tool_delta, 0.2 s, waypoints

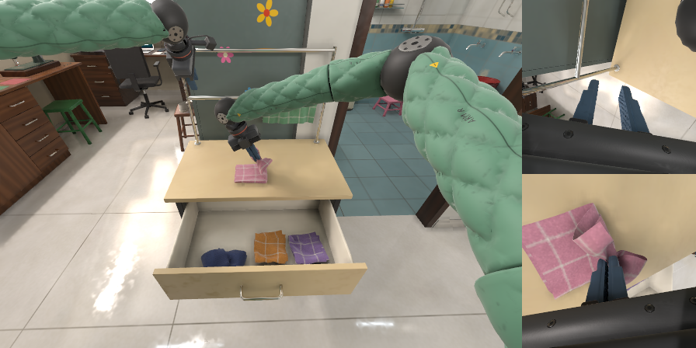R -17 475 677, 44 90 2, 90 -44 3, 2. L -221 212 735, -2 81 59, 2 59 -81, 28. Base. Head 0 39. Camera 1361, 0 64 77, 100 0 0

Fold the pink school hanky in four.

R500487501491500500501 L500500500 B500500500
